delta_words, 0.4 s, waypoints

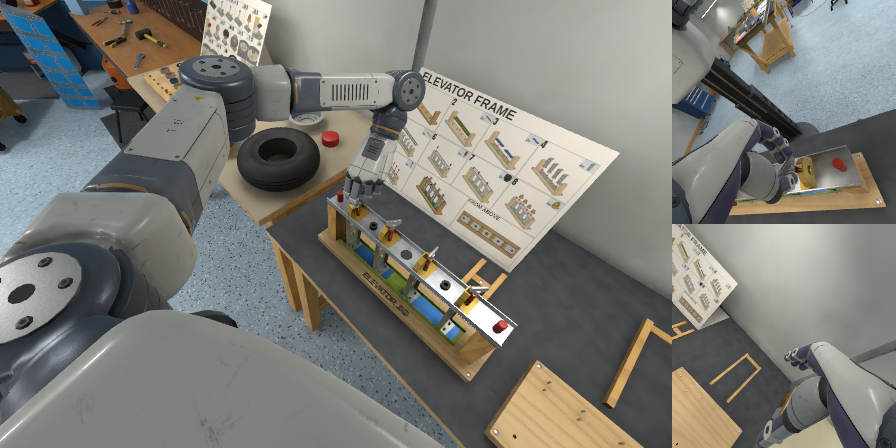R 580 144 -54, 0 100 0, 56 0 83, 96, tips 15 -12 123, 21 106 124, 4 106 125, -13 107 122, -28 104 102. L 53 476 455, 0 100 0, 52 0 86, 21, tips 15 -29 124, 23 -67 125, 6 -63 124, -9 -41 60, -21 -39 55. Base. Camera 701, 0 79 62, 100 0 0

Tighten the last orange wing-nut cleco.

R right 1 L right 2 up 14 near 1 ccw 27 open 1t500502500i500502500m500498501r499501506l500500504
